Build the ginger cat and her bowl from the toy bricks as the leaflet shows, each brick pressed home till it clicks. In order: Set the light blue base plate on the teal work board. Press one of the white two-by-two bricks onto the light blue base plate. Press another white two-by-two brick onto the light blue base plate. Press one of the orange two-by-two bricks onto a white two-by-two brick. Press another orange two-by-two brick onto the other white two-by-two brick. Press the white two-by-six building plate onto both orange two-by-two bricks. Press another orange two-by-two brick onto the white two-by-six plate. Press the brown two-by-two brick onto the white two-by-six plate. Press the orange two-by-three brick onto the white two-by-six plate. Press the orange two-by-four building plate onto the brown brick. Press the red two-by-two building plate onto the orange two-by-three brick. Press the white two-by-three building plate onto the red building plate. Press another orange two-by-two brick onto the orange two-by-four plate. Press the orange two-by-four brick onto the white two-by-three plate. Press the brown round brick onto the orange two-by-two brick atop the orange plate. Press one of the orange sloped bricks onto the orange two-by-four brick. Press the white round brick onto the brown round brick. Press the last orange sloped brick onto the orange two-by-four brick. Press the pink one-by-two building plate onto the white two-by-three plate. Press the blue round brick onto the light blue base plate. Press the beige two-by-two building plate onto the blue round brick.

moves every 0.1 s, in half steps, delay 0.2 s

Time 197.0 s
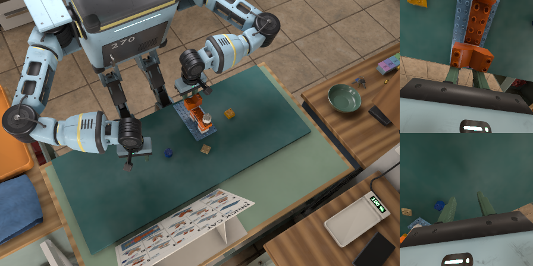C562 R455780369500600500401500489049e379721373 L501778437496600498415496447031e568724479

L500508500
L500502500502500500510
hold
hold
hold
L500498500
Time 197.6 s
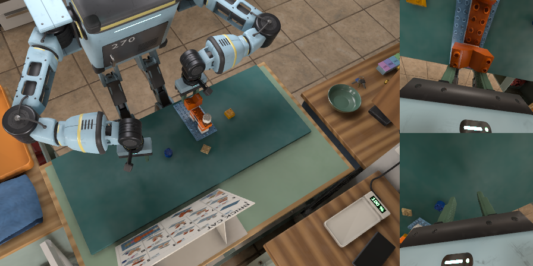C562 R455780369500600500401500489049e379721373 L501778437496600499415496447041e568725479

L500490500
L500480500e502482496
L502476498502500496500
L502478498504500494500
L500486498
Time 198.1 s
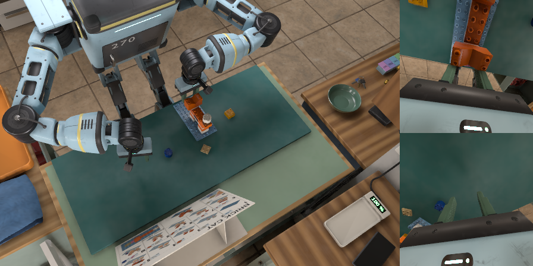C562 R455780369500600500401500489049e379721373 L501775437498600499415498447041e568722477

L500496500502500498500
hold
L500502500500500500472
hold
L500500500
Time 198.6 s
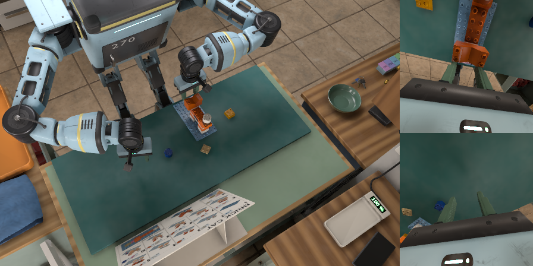C562 R455780369500600500401500489049e379721373 L501773437500600501415500447037e567720476

hold
L500500500
L500506500
L500512500
L500514500
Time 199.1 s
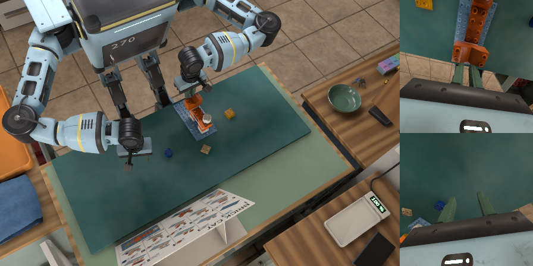C562 R455780369500600500401500489049e379721373 L501773437500600501415500447013e567721476

L500512500
L500508500
L500510500
hold
hold
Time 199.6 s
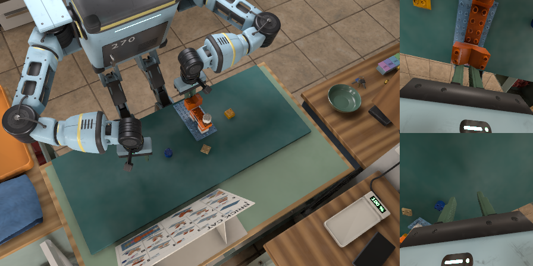C562 R455780369500600500401500489049e379721373 L501775437500600500415500447013e567722476

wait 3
L502506500
L500498500
L498488502
L496478506
hold
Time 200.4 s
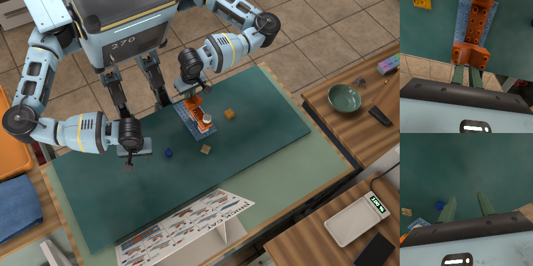C562 R455780369500600500401500489049e379721373 L501773437500600501415500447013e567721476

hold
L500500500
hold
R502500502500498500500 L500496500
R511502507498492498500 L500486500
R525506518494482498500 L502472500500500500536
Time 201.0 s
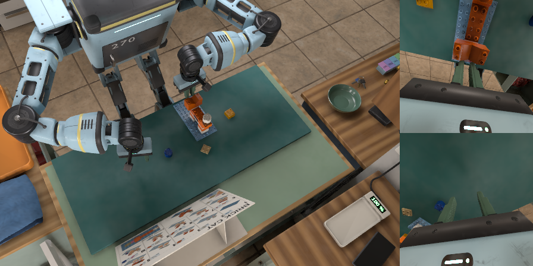C562 R456780369500600500401500489049e379721373 L500772438500600501415500447013e567720476

R551514534490464497500e544500497 L514450497500494500500
R572518547486448495500 L534438493500486500500
R582518554483440493500 L567458487500474500500
R578518552485444491500 L597492482500462500500
R559512539491458491500 L609516479500456500500
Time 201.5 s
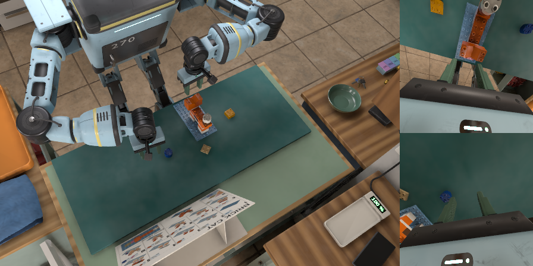C562 R471784379505599490412500453049e393723373 L508760436500600500422500438049e570713481

R536508523496474494500 L607526478500456500500
R515504511498488498500 L607530478500458498500e518504553
L607532480500458498500e513502543
R502500500 L609532479500456498500
L607532480500456500500
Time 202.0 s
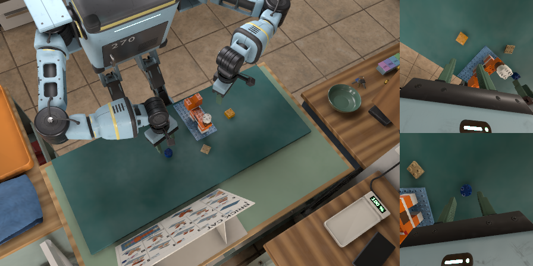C562 R480786385511599487425500434049e400724374 L541768430499600501458500409049e577715497

L609530479498456498500
L605532480500458498500
L595530481500462498500
L579530484500468498500
L547528490498480498500
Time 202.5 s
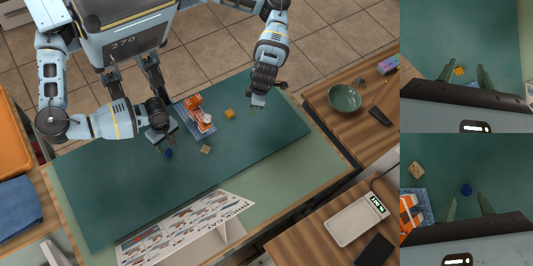C562 R480786385511599487425500434049e400724374 L568775425499600501493501400049e578718501

L516526495
L502516498
hold
hold
hold
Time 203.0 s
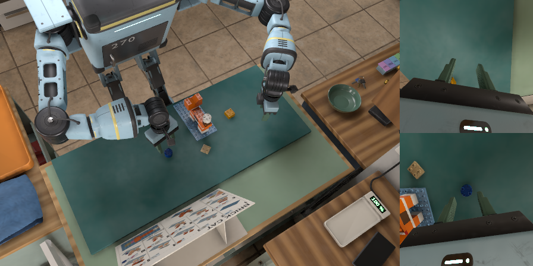C562 R480786385511599487425500434049e400724374 L574781424500600500502500400049e577720500

R500506498
R500514496
R502524496
R504530496
R504532496500502498500
R502530498
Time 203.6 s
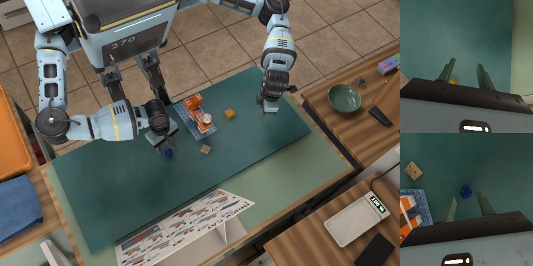C562 R480789384511599487425500434049e400726374 L574780424500600500502500400049e577720500

R500526500500500500500
R500516500
R500508500
hold
hold
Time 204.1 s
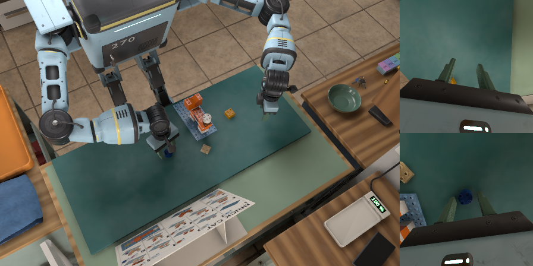C562 R480796383512599487424500435049e400729375 L574780424500600500502500400049e577720500

R500500502500500500469
hold
R500500500
hold
hold
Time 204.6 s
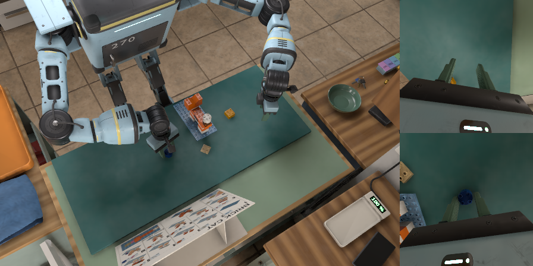C562 R480796384512598487424500435031e400729375 L574780424500600500502500400049e577720500

hold
R500486500
R498472504
R492464527500502500500
R486462555500504500500
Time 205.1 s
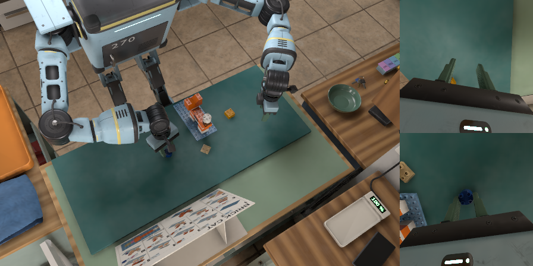C562 R480792385512598487424501435030e400728375 L574780424500600500502500400049e577720500

R480470584500508502500
R476482602500510502500
R479490610500508500500
R487492611502508500500
R508494608502510502500
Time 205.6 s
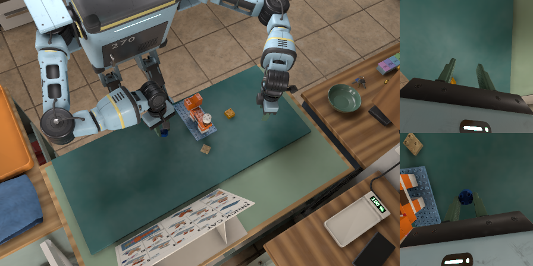C562 R475786407511598486420500440030e404728375 L574780424500600500502500400049e577720500

R534496602500510502500
R563502587500510500500
R582506572500508500500
R581506560502506500500
R570510547502506498500
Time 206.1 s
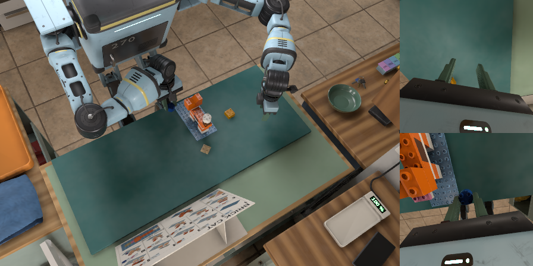C562 R487786433509599485415499447030e429733386 L574780424500600500502500400049e577720500

R542518527
R517522511
R504516502
R500506500500500500500
hold
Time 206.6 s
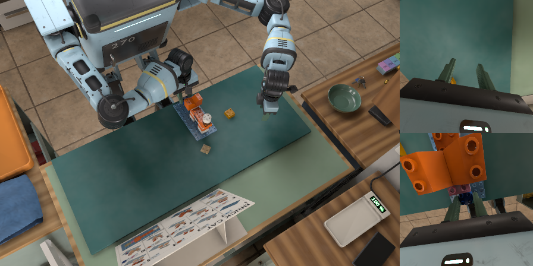C562 R497791440509599486414501450030e439736394 L574780424500600500502500400049e577720500

hold
hold
hold
R500500498
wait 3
R500502500500502500500
R502504498
R502508498502504500500
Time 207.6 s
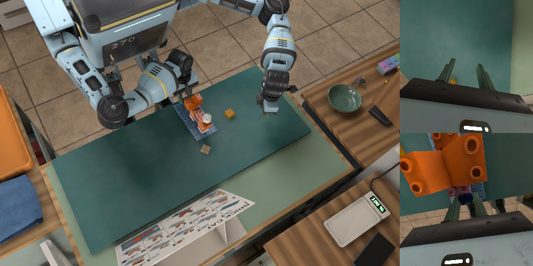C562 R497791440509599485413500450030e439736394 L574780424500600500502500400049e577720500

R502510498
R504510498502502500500
R504510496
R502508496
R502506498
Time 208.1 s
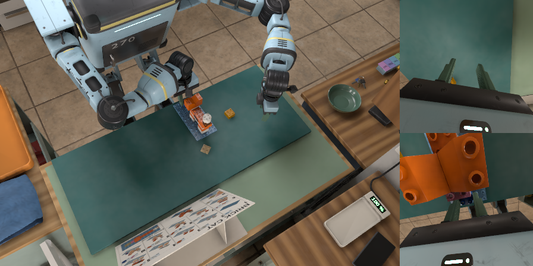C562 R498793439508599487412501452030e438737394 L574780424500600500502500400049e577720500

R500510500
R500514500
R498518500
R498520500
R500516500
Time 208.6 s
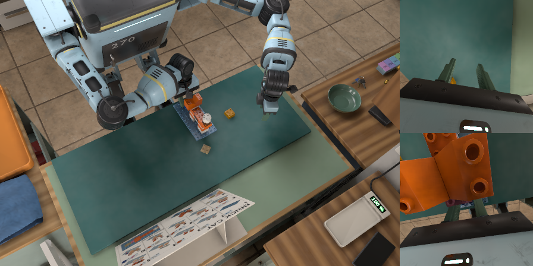C562 R498795439509599486413501452030e438738394 L574780424500600500502500400049e577720500

R500518500502502502500
hold
hold
R500518500502502502500
R500520500
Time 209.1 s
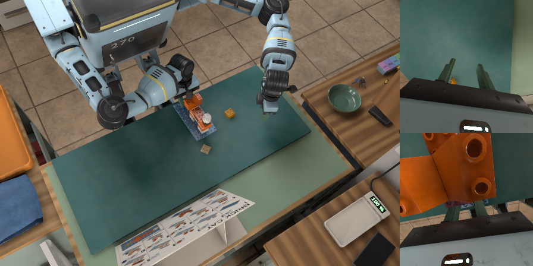C562 R498795439508599486412500452030e438738394 L574780424500600500502500400049e577720500

R500520500502502502500
R500518500
R500510500
R500502500502500500512 L502500500
hold
R500500500
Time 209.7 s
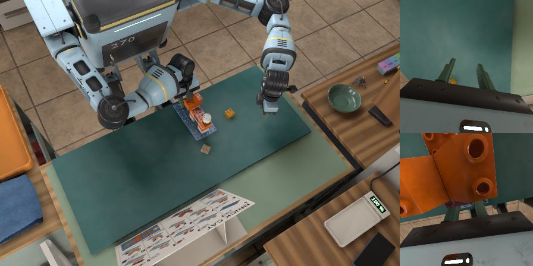C562 R498796439508599486412500452039e438738394 L574781424500600500502500400049e577720501

R498498500
hold
hold
hold
R500488500 L489500493500494500500
R496472498500500500518 L475500486502486498500
